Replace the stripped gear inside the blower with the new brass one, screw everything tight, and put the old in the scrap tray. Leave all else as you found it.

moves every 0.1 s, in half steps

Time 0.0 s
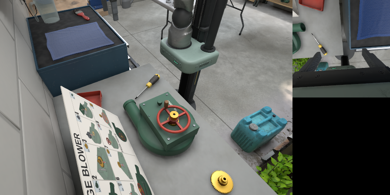C548 R457571439500600500450500587110e535503484

hold
R500496500
R500482500e500482500
R500466500e500464500
R500456500e500456500
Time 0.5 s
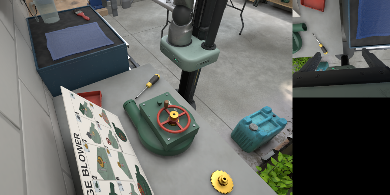C548 R457565439500600500450500587110e535499484

R500450500e500458500
R500450500e500460500
R500460500e500460500
R500462500e500460500
R500462500e500460500
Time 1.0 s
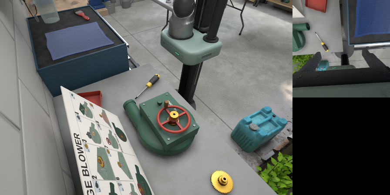C548 R457553438500600500450500587110e535488484

R500464500e500460500
R500476500e499464498
R500492500
hold
hold
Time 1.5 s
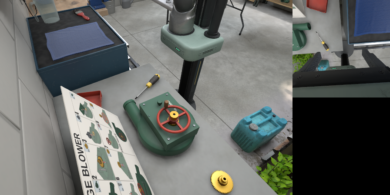C548 R457549438500600500450500587110e535481484

hold
hold
R508506486500506500500
R519516470500514500492
R532528448500524500500
R541538432500532500495
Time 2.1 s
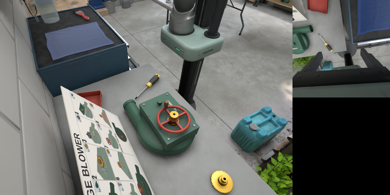C548 R461552432500600500460500592102e535481482

R546542424500536500500
R548542420500538500494
R549542422500538500500
R548544420500538500495
R548544420498538501500
